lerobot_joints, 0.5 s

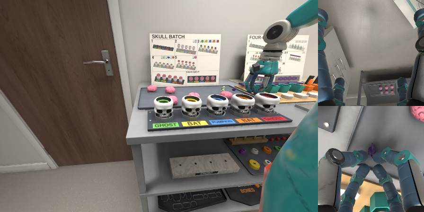R joints 57 123 -100 101 114 -50 35, 199 -670 47, 0 1 -100, 57 -82 -1, 15, tips 0 -15 121, 13 0 121, 0 13 120, -12 0 121. L joints 91 88 -69 110 -69 99 -46, 396 370 265, 0 0 -100, 0 -100 0, 126, tips 0 73 123, 73 0 123, 0 -73 123, -73 0 123. Torso joints 473. Base. Head -41 29. Camera 144 -60 214, 66 -58 -48, -66 -75 0
{"right_j1.pos": 56.5, "right_j2.pos": 122.6, "right_j3.pos": -99.6, "right_j4.pos": 101.3, "right_j5.pos": 114.1, "right_j6.pos": -50.3, "right_j7.pos": 35.0, "right_grip.pos": 12, "right_thumb_x.pos": 0.0, "right_thumb_y.pos": -15.1, "right_thumb_z.pos": 121.3, "right_index_x.pos": 12.9, "right_index_y.pos": 0.0, "right_index_z.pos": 120.6, "right_middle_x.pos": 0.0, "right_middle_y.pos": 13.1, "right_middle_z.pos": 120.4, "right_ring_x.pos": -12.0, "right_ring_y.pos": 0.0, "right_ring_z.pos": 120.7, "left_j1.pos": 91.3, "left_j2.pos": 88.3, "left_j3.pos": -68.9, "left_j4.pos": 109.8, "left_j5.pos": -69.0, "left_j6.pos": 98.6, "left_j7.pos": -46.3, "left_grip.pos": 100, "left_thumb_x.pos": 0.0, "left_thumb_y.pos": 72.7, "left_thumb_z.pos": 123.1, "left_index_x.pos": 72.8, "left_index_y.pos": 0.0, "left_index_z.pos": 123.1, "left_middle_x.pos": 0.0, "left_middle_y.pos": -72.8, "left_middle_z.pos": 123.1, "left_ring_x.pos": -72.8, "left_ring_y.pos": 0.0, "left_ring_z.pos": 123.1, "t1.pos": 473.4, "forward.pos": 0.0, "left.pos": 0.0, "turn_left.pos": 0.0, "pan.pos": -41.4, "tilt.pos": 28.5}

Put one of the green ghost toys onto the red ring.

{"right_j1.pos": 54.8, "right_j2.pos": 119.1, "right_j3.pos": -102.1, "right_j4.pos": 100.1, "right_j5.pos": 114.3, "right_j6.pos": -45.6, "right_j7.pos": 35.2, "right_grip.pos": 12, "right_thumb_x.pos": 0.0, "right_thumb_y.pos": -13.9, "right_thumb_z.pos": 122.9, "right_index_x.pos": 13.1, "right_index_y.pos": 0.0, "right_index_z.pos": 122.7, "right_middle_x.pos": 0.0, "right_middle_y.pos": 14.3, "right_middle_z.pos": 122.6, "right_ring_x.pos": -12.0, "right_ring_y.pos": 0.0, "right_ring_z.pos": 122.9, "left_j1.pos": 91.3, "left_j2.pos": 88.3, "left_j3.pos": -68.9, "left_j4.pos": 109.8, "left_j5.pos": -69.0, "left_j6.pos": 98.6, "left_j7.pos": -46.3, "left_grip.pos": 100, "left_thumb_x.pos": 0.0, "left_thumb_y.pos": 72.7, "left_thumb_z.pos": 123.1, "left_index_x.pos": 72.8, "left_index_y.pos": 0.0, "left_index_z.pos": 123.1, "left_middle_x.pos": 0.0, "left_middle_y.pos": -72.8, "left_middle_z.pos": 123.1, "left_ring_x.pos": -72.8, "left_ring_y.pos": 0.0, "left_ring_z.pos": 123.1, "t1.pos": 473.4, "forward.pos": 0.1, "left.pos": 0.0, "turn_left.pos": 0.0, "pan.pos": -41.4, "tilt.pos": 28.5}
